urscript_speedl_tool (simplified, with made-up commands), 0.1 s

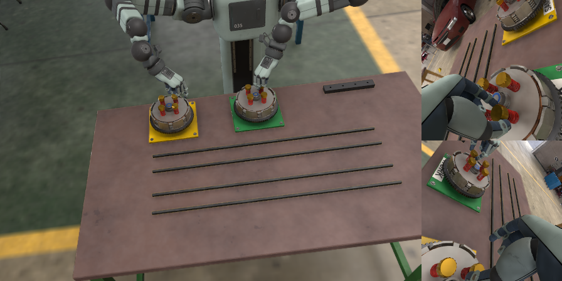R -201 894 949, 0 100 1, 91 0 -41, 35, tips 12 6 105, 12 72 106, 5 36 62, -9 34 55. L 108 934 1009, 0 100 0, 66 0 75, 13, tips 12 -22 105, 13 -58 105, 5 -36 63, -8 -34 55. Base. Camera 1052, -7 78 63, 100 9 0

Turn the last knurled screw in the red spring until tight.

right: speedl(in_tool([0.000, 0.000, 0.000, 0.00, 0.00, 0.00]), a=5)
right: rq_move(143)
right: set_thumb([0.000, 0.000, 0.000])
right: set_index([0.000, 0.000, 0.000])
right: set_middle([0.000, 0.000, 0.000])
right: set_ring([0.000, 0.000, 0.000])
left: speedl(in_tool([0.000, 0.000, 0.000, 0.00, 0.00, 0.00]), a=5)
left: rq_move(255)
left: set_thumb([0.008, -0.059, -0.008])
left: set_index([0.010, 0.030, -0.008])
left: set_middle([0.000, 0.000, 0.000])
left: set_ring([0.000, 0.000, 0.000])
set_base([0.000, 0.000, 0.00])
